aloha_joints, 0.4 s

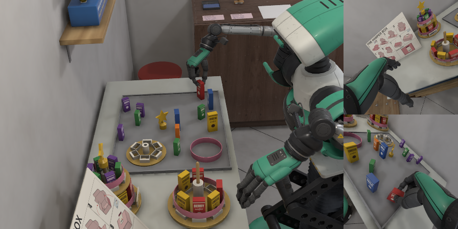R joints 119 122 -102 117 108 -67 -22, 347 -453 83, -7 19 -98, 95 31 0, 4, tips 19 34 125, 19 62 125, 7 44 74, -10 40 66, -21 39 59. L joints 101 112 -54 132 101 -83 24, 351 382 260, 0 0 -100, -100 0 0, 96, tips 15 12 123, 21 -106 124, 4 -106 125, -13 -107 122, -28 -104 102. Torso joints 190. Base. Camera 632 1090 1009, -8 -82 -57, -99 14 -6
[1.766, 1.959, -0.938, 2.309, 1.757, -1.441, 0.410, 1.00, 0.015, 0.012, 0.123, 0.021, -0.106, 0.124, 0.004, -0.106, 0.125, -0.013, -0.107, 0.122, -0.028, -0.104, 0.102, 2.073, 2.129, -1.787, 2.043, 1.877, -1.164, -0.390, 0.05, 0.019, 0.034, 0.125, 0.019, 0.062, 0.125, 0.007, 0.044, 0.074, -0.010, 0.040, 0.066, -0.021, 0.039, 0.059, 0.190, 0.000, 0.000, 0.000]

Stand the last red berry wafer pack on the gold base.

[1.765, 1.959, -0.940, 2.309, 1.757, -1.439, 0.409, 1.00, 0.015, 0.012, 0.123, 0.021, -0.106, 0.124, 0.004, -0.106, 0.125, -0.013, -0.107, 0.122, -0.028, -0.104, 0.102, 2.102, 2.114, -1.738, 2.072, 1.870, -1.215, -0.311, 0.00, 0.020, 0.038, 0.124, 0.019, 0.057, 0.124, 0.007, 0.044, 0.074, -0.010, 0.040, 0.066, -0.021, 0.039, 0.059, 0.190, 0.000, 0.000, 0.000]
